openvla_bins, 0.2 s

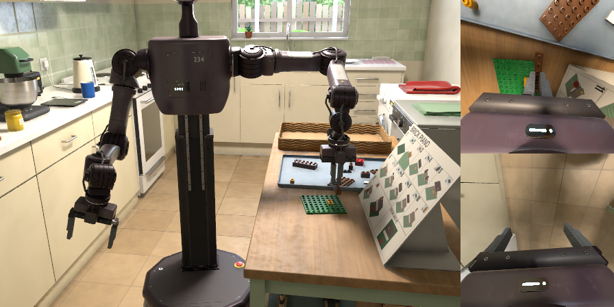R -414 253 1249, -25 92 31, 97 24 7, 110. L 356 91 1422, 2 94 33, 100 -1 -3, 8. Base. Camera 623, -2 -95 -33

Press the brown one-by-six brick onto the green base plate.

128 128 128 128 128 128 255 122 140 105 129 125 128 1 128 128 128
